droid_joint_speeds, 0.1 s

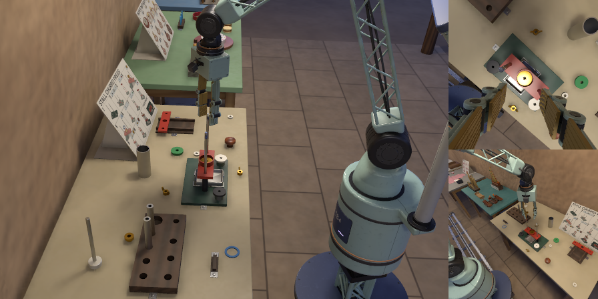R joints 25 16 112 0 52 -44, 600 -260 317, 1 -1 -100, 34 -94 1, 60. Torso joints 26. Base. Camera 932 1166 1185, -22 -79 -57, -97 24 4

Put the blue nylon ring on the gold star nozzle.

[-0.29, -0.14, 0.11, 0.00, 0.03, 0.29, 0.61, 0.000, 0.000, 0.000, 0.00]
